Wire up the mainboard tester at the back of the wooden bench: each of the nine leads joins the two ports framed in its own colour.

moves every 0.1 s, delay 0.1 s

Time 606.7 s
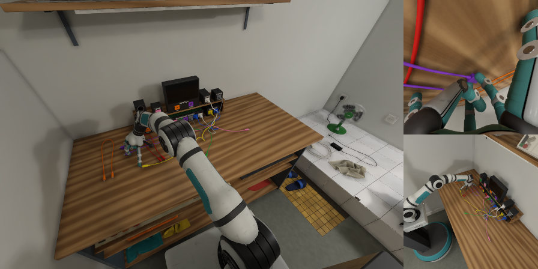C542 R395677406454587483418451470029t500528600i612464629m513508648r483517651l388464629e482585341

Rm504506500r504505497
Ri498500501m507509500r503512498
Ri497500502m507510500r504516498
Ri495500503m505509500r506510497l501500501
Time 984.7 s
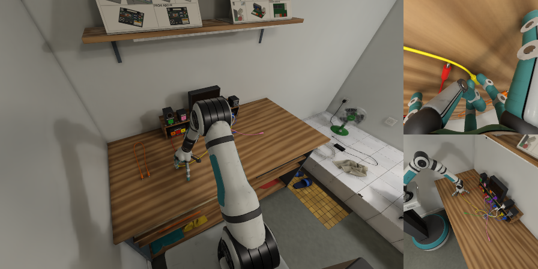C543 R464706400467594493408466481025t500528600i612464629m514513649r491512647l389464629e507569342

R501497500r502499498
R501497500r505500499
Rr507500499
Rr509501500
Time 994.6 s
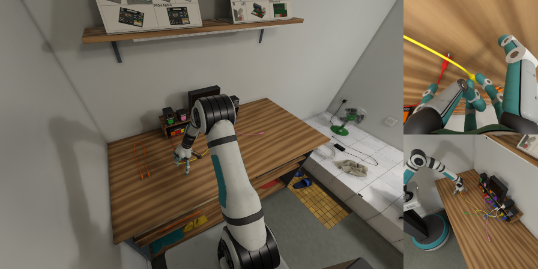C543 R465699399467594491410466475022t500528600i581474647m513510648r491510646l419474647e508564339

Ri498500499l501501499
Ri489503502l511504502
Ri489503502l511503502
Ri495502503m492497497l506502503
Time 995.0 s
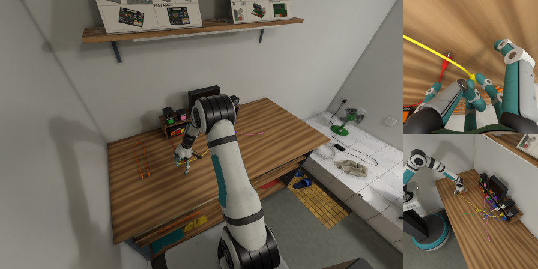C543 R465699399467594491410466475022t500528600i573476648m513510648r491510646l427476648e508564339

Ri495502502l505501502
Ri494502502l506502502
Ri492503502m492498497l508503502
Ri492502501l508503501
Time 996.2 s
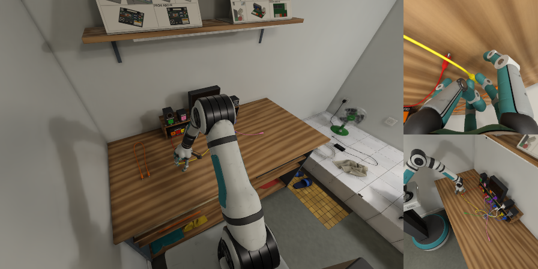C543 R465699399467594491410466475022t500528600i548484652m513510648r492509646l451484652e508564339

Ri494502501l506502501
Ri493502500l508502500
Ri492502500m492498497l508502500
Ri492503499l509503499
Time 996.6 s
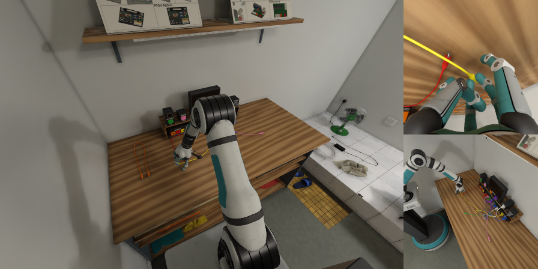C543 R465699399467594491410466475022t500528600i541487654m513509648r492509646l459487654e508564339

hold
hold
Ri489504497l511504497
Ri493502499l508503499
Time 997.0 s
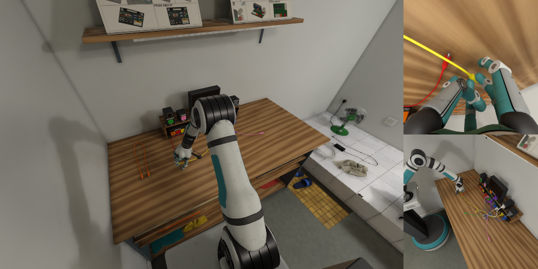C543 R465699399467594491410466475022t500528600i534489653m513509648r492509646l467489653e508564339

Ri493502499m492497497l507502499
Ri494502500l506502499
Ri494502499l507502498
Ri493502499l507502498
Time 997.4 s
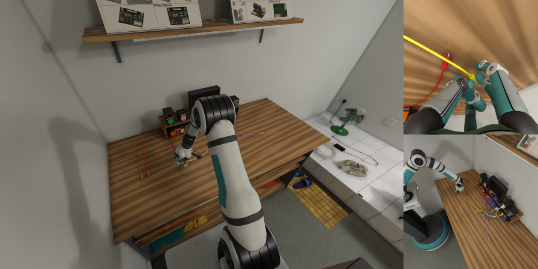C543 R465699399467594491410466475022t500528600i526492651m514509648r492509646l475492651e508564339

Ri492502498l507502498
hold
hold
hold
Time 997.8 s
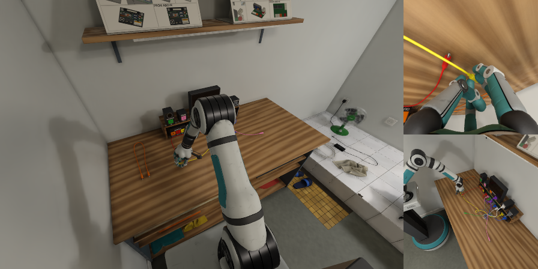C543 R465699399467594491410466475021t500528600i519494650m514508648r492509646l482494649e508564339

Rt500500499i492503497l507502498
hold
Ri492503497l507502498
Rt500500501i492504497l506502498
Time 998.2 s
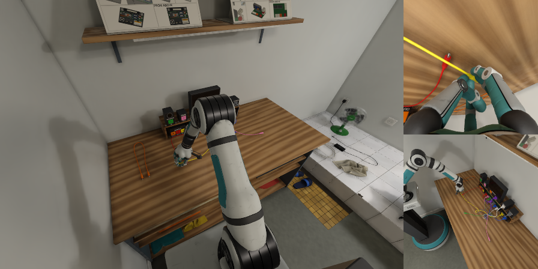C543 R465699399467594491410466475022t500528599i513495649m513509648r492510646l489496648e508564339

Ri492505496m493497497l505502498
Rr508497496l507503496
hold
hold
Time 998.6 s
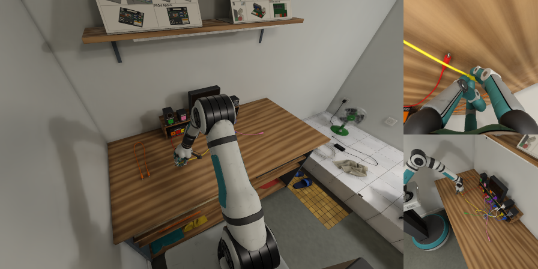C543 R465699399467594491410466475022t500528600i512495649m513509648r492511647l490496648e508564339

hold
R503493503500504499500
R505486507499509498500
R506482514499513498500
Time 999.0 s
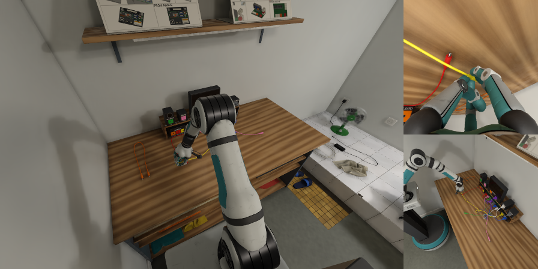C543 R465697400467594492408467479022t500528600i512495649m514509648r492511647l491497647e508564339

R507482519499516498500
R508483524499518497500
R508484527500519497500
R508485529500518498500
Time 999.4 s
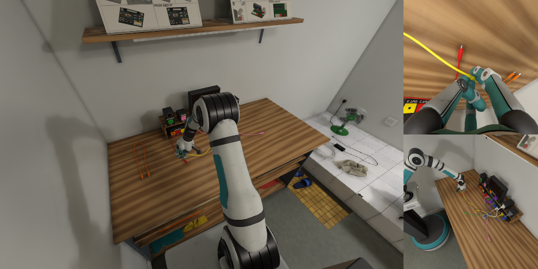C543 R468690409470595498405470502022t500528600i512495649m514509648r492511647l491497647e510562338

R508486529500518499500
R508488530501519499500
R507489531501519498500
R507489531501519499500
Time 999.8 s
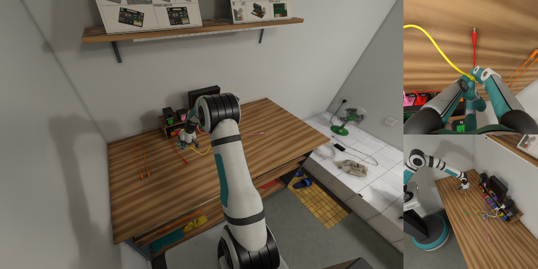C543 R471684423473596507408472528022t500528600i512495649m514509648r492511647l491497647e511563339

R507489532501519499500
R507490532501519500500
R506491532502519500500
R506492532502519500500
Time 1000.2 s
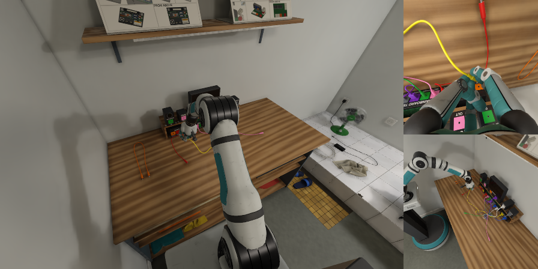C543 R474680437477596515420473553022t500528600i512495649m514509648r492511647l491497647e512567343

R505492532502518501500
R504494531503518501500
R503494531503519502500
R502496530503519502500
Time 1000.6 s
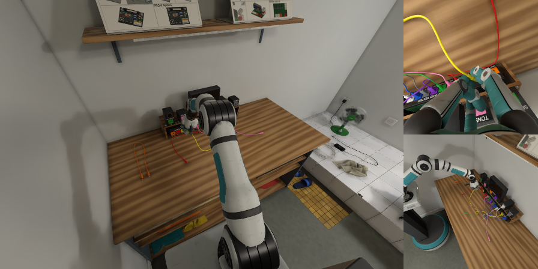C543 R479678450481595523437470572022t500528600i512495649m514509648r492511647l491497647e515573346

R502498528503518502500
R499500521502514502500
R498501513502509502500
R499500506
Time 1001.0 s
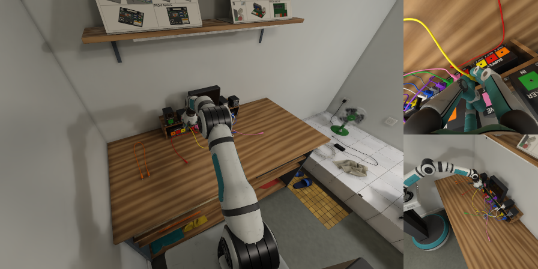C543 R476677461484594529455467583022t500528600i512495649m514509648r492511647l491497647e510581351

R500499501501501500500
hold
hold
R501499499500500500500
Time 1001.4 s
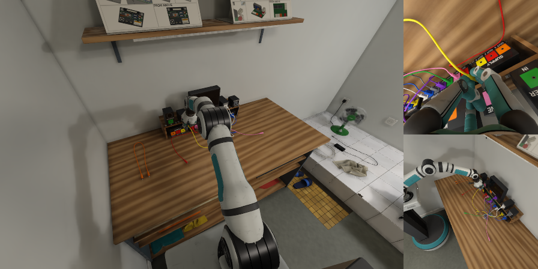C543 R475678463485594531459465584022t500528600i512495649m514509648r492511647l491497647e510582352

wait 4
R496512497502502501500
R491526496504504503500
R490533496505504503500
R493530499505504503500
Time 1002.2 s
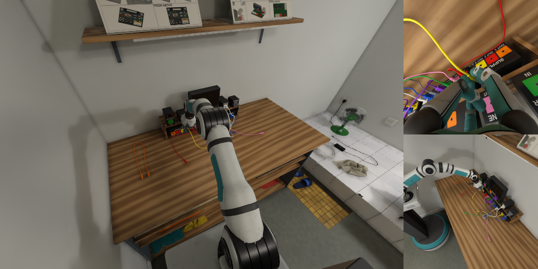C543 R477683462484593534461462584022t500528600i512495649m514509648r492511647l491497647e513583351

R495527502504504502500
R495523504503503502500
R495517505
R496511505
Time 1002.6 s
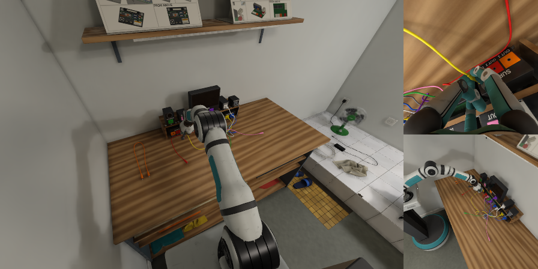C543 R470696464483590540468457584022t500528600i512495649m514509648r492511647l491497647e506588354

R497505505501500500500
R498501504
R499500503
R499499503
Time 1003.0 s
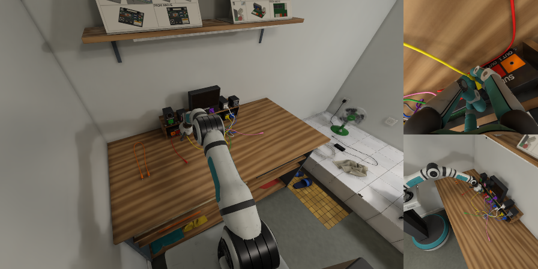C543 R469699466483590541468456584022t500528600i512495649m514509648r492511647l491497647e506593355

hold
R500498502
R500499501
R500499501
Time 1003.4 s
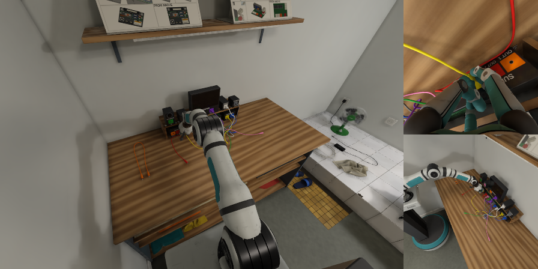C543 R468699467483590541468455584022t500528600i512495649m514509648r492511647l491497647e505594355

R500499501
R499499502
R499499502
Rl504502498
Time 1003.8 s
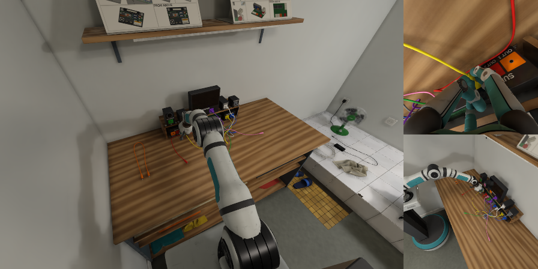C543 R468699468483590541468456584022t500528600i512495649m513509648r492511646l491496647e505596356

R500499501l507504496
Rt500500499l509506494
Rt500500498l509507494
Rl509508494
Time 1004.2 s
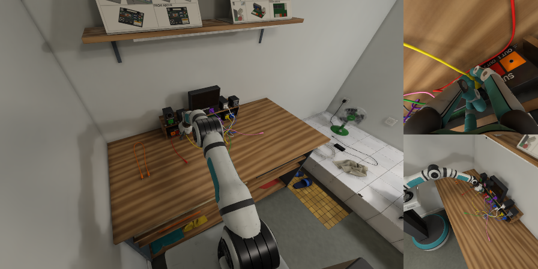C543 R468699469483590541468456584022t500528600i512495649m513508648r492510646l491496647e505596356

hold
hold
R499498502
R498498504500500501500
hold
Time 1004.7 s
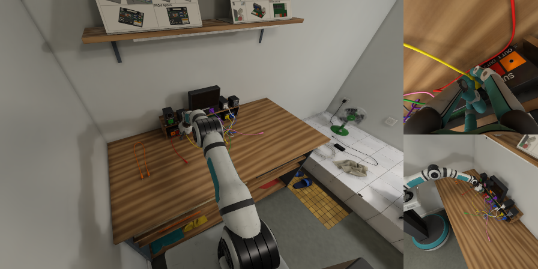C543 R471699468483590541468456584022t500528598i512495649m513508648r492511646l491497647e509596356

R498499503
hold
hold
R499498502
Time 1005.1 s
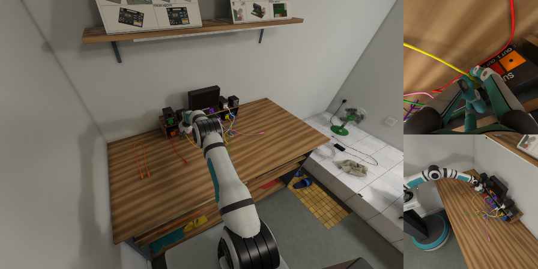C543 R470699469483590540468456584021t500528598i512494649m513508648r492510646l491496647e509597356

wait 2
R498498503t500500502
R498497504
R498497504
R498497504
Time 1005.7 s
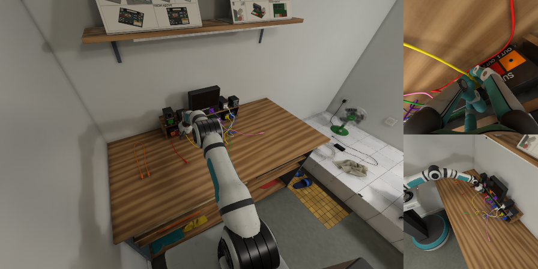C543 R470699469483590540468456584021t500528599i512494649m513508648r492510646l491496647e509598356

R498497505m493497497
R497497505
hold
R498498503
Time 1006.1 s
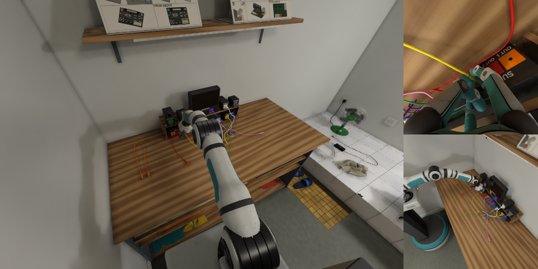C543 R470699470483590540468456584021t500528600i512493649m514507647r492509646l492495647e509599357

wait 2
R499498501
R501498498
R502499496
R502499495
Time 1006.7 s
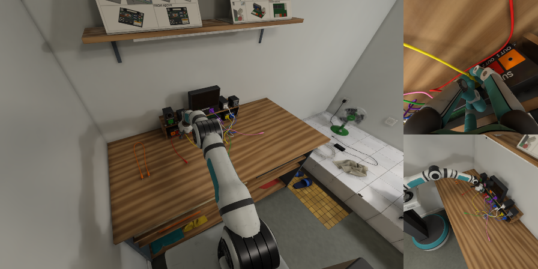C543 R470699470483590540468456584021t500528600i512494649m514507647r492510646l492496647e509598356

hold
R501499497l508505495
Rr508494495l506503496
Rl505502497
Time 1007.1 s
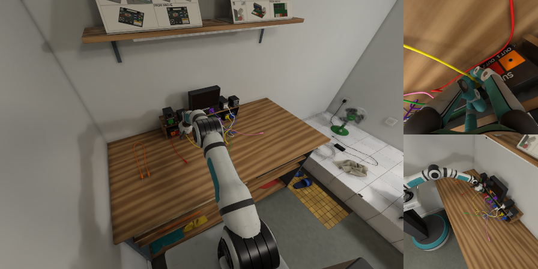C543 R467699469483589541469455584024t500528600i511496648m514510648r493513647l492499647e505597356

Ri509497501m505506501r495507500l491497501
Ri511496501m507510500r493510500l489497501
Rr493510500l489497501
Ri508498500m504508499r494508500l489496500
Ri502500498m498503499r498501500l494497499
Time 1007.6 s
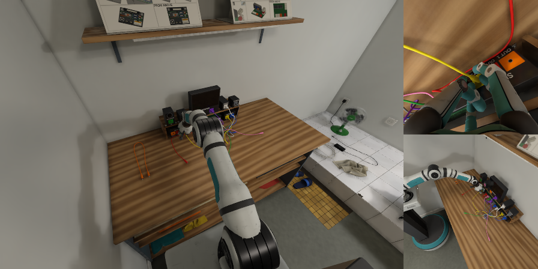C543 R467699469483590541468455584035t500528600i520493649m519517648r487520647l483496647e505596356

Rm494502499r500498500l497498499
Ri499500499m491502499l500499500
Ri499500500m490502500r501498500
Rm492501500
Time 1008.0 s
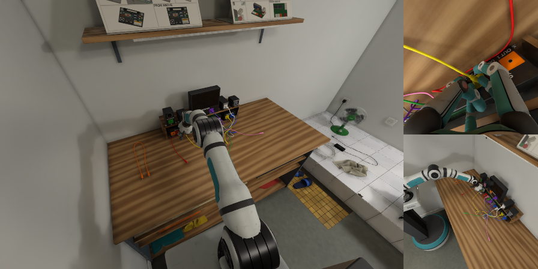C543 R467699469483590541468455584035t500528600i521493647m515518647r485521647l478494646e505596356

Rm496501502
Rm500501502
Rm504501502
Rm507500500
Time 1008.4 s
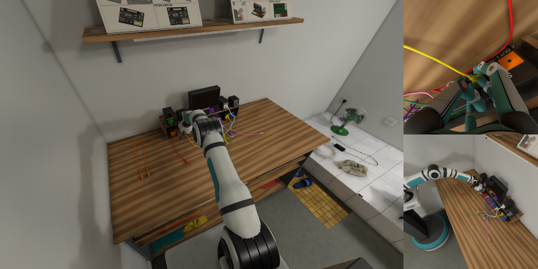C543 R467699469482589541468455584034t500528600i521493647m512519649r486520647l479493647e505596356

R502498499m509500499
R502494497m509500499
R502489495m501501499
R503482493m496501499
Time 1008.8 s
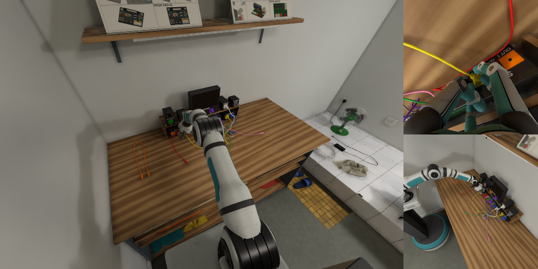C543 R468698468483589541468455584037t500528600i521493647m521518648r486520647l479493647e505595356

R505477491m494501499
R507473487i500500499m495501499
R508473484500501500500
R506479486498506502500
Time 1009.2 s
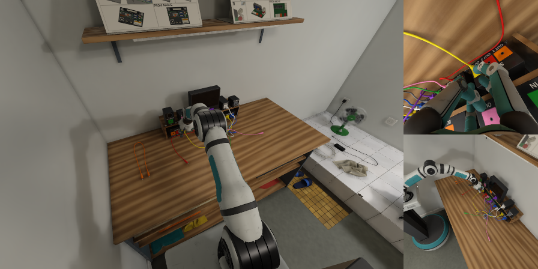C543 R469690465483589541469455584036t500528600i521493647m516519647r486520647l479493647e507586352

R504488488495513505500i501500500
R504494486493519507500
R504495482491523508500
R504495480491526508500
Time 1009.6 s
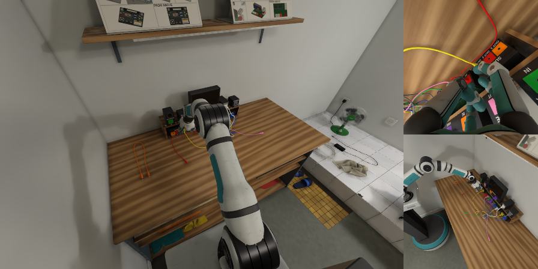C543 R471684459484591539487459590035t500528600i521493646m514520647r486520647l479493647e508578349

R504497479490526508500
R503499478490526507500
R503500478491526506500
R503501478491526506500
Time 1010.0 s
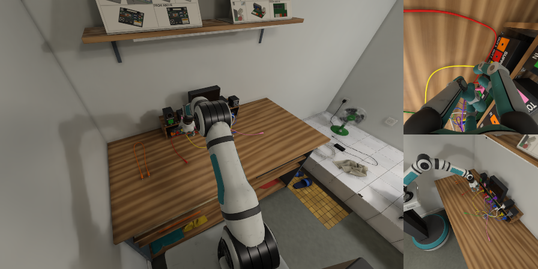C543 R473683449487594530531475592035t500528600i521493646m514520647r486520647l479493647e508573346

R503501478491527505500
R503502478491527504500
R502502477491527504500
R502502477492527503500
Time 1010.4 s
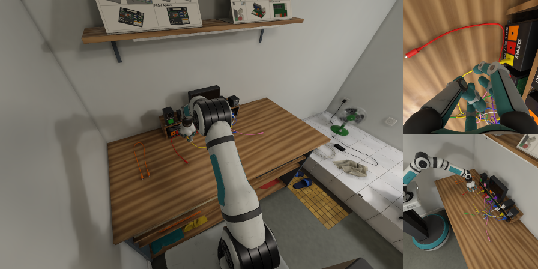C543 R474684439491597522566489574035t500528600i521493646m514520647r486520647l479493647e507570343

R502503477492527502500
R503503478492527502500
R503504478493527501500
R502505479493527500500
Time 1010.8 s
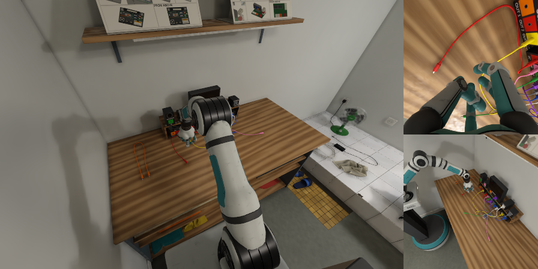C543 R475686430495599514591499542035t500528600i521493646m514520647r486520647l479493647e507567341

R502506478493527500500
R502506479494527499500
R502505479494527498500
R502506480495527497500
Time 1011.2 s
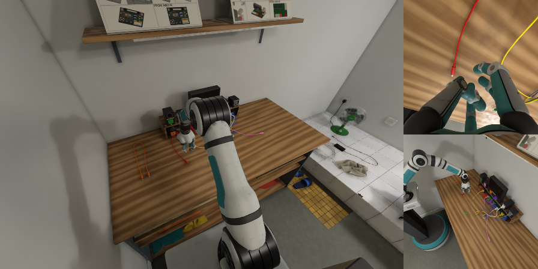C543 R475689420500600505600500503035t500528600i521493646m514520647r486520647l479493647e505566340

R502507481495528497500
R502508482495528497500
R502508482496527496500
R501510484497527495500
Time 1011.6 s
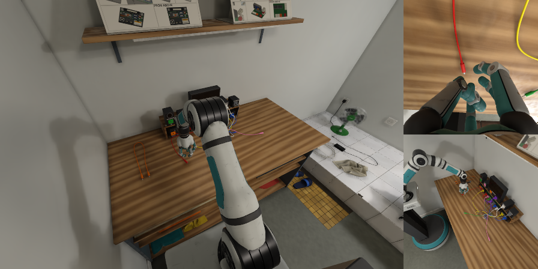C543 R476692413505600497594495468035t500528600i521493646m514520647r486520647l479493647e504567340

R501511487497526494500
R501510492498521495500
R501506496499515497500
R501503498499508499500
